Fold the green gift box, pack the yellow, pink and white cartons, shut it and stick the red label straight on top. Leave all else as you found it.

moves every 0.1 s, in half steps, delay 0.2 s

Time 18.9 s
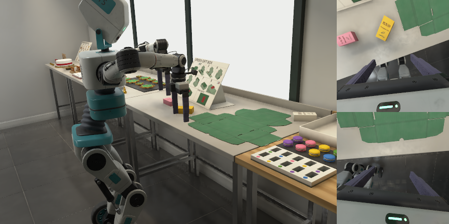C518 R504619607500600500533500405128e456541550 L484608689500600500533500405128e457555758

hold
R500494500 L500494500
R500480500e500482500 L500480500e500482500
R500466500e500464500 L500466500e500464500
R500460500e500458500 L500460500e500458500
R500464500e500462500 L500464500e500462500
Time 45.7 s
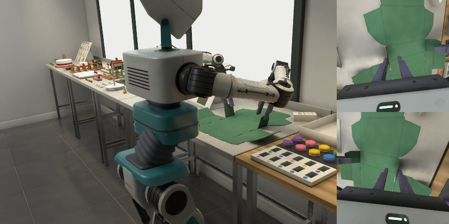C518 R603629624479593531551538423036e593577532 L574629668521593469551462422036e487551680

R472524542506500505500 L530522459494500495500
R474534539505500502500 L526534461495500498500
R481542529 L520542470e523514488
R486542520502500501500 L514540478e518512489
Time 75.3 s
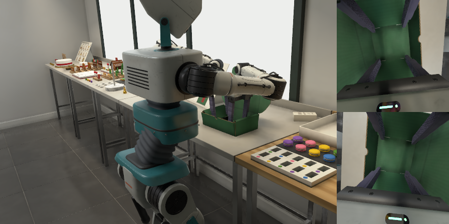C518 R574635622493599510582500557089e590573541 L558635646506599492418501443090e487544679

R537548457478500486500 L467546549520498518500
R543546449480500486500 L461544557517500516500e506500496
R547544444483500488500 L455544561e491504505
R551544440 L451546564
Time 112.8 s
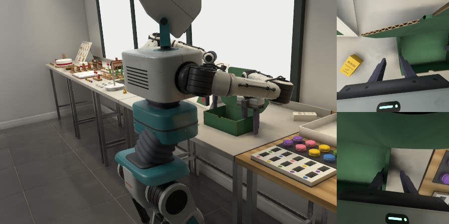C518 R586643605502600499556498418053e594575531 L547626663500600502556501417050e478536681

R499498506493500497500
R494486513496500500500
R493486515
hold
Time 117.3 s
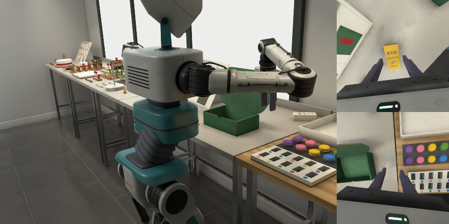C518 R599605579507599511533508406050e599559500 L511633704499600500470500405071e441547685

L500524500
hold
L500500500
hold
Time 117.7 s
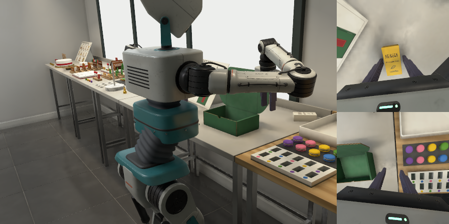C518 R599605580507599511533508406050e599559500 L511642704499600500470500405071e443550686

hold
hold
L500498500
hold
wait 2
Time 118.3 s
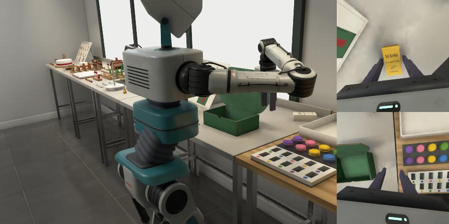C518 R599605579507599511533508406050e599559500 L511642704500600500470500405071e443550686

L500500500500500500497
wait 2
L500500500500500500497
hold
L500500500500500500497
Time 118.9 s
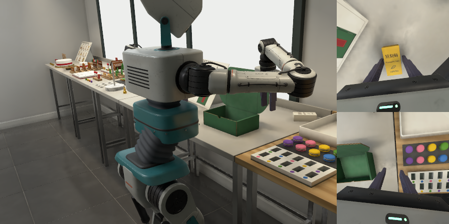C518 R599605579507599511533508406050e599559500 L511641704500600500470500405065e443549686

hold
L500500500500500500497
hold
L500500500500500500497
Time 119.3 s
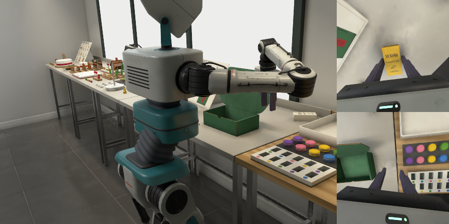C518 R599605579507599511533508406050e599559500 L511641704500600500470500405059e443549686

hold
L500500500500500500497
hold
L500500500500500500497
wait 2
L500500500500500500497
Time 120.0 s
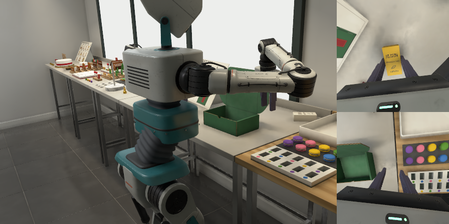C518 R599605579507599511533508406050e599559500 L511641704500600500470500405054e443549686

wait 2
L511466476500486500500
L527436451502472501500
L549434435502468501500
L566452427500466500500
L576458429499466497500
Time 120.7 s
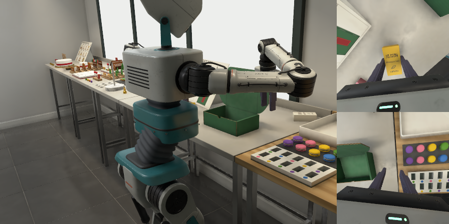C518 R598605579507599511533508406050e599559500 L515633697499600501483501401053e443548686

L579456432500466496500
L574452428499464497500e569466494
L567450425499462497500e567460488
L558458416500462500500
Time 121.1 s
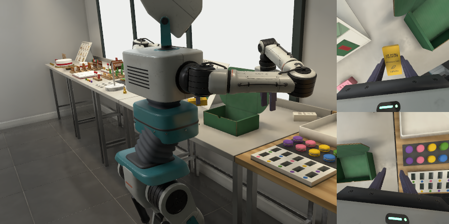C518 R599605579507599511533508406050e599559500 L532623682501600501509501400053e455543686

L549468406497462501500
L553484403497464501500
L561500409497466501500e586484471
L571520425497470501500e593496465
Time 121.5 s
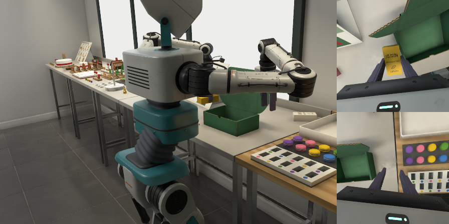C518 R599605579507599511533508406050e599559500 L544615662500600501537501407053e471535683

L576530444498476499500e586508464
L549522469
L517508492499496497500
hold
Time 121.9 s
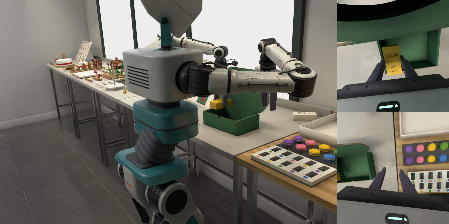C518 R599605579507599511533508406050e599559500 L559619647499600500555501416053e490534676

hold
hold
hold
L500530500
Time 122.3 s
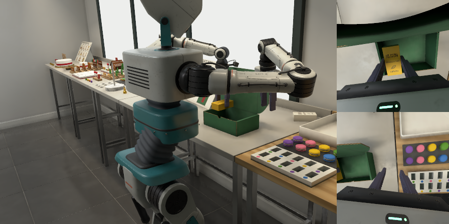C518 R599605580507599511533508406050e599559500 L560620647500600500556500417053e492535675

L499562502500498500500
L499576502
L500572500e513532499
L501556498e512522497
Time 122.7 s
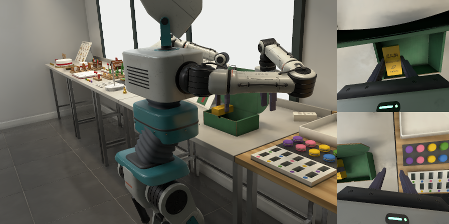C518 R599605579507599511533508406050e599559500 L560628647500600500556500417053e493538675

L500538500
L501522503
R500498500 L500514500
hold
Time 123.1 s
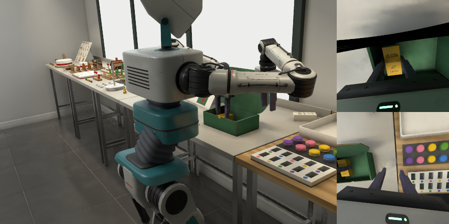C518 R599605579507599511533508406050e599560500 L560640647500600500556500417053e495544675

hold
hold
L500502500500500500508
hold
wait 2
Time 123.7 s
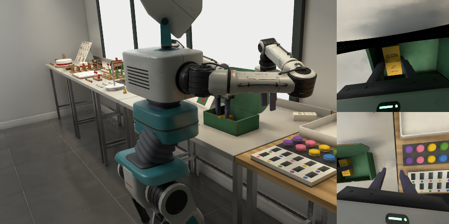C518 R599605579507599511533508406050e599559500 L560641647500600500556500417053e496545675

hold
hold
L500448500
L497398503500498500500
L481390518501490494500e450442515
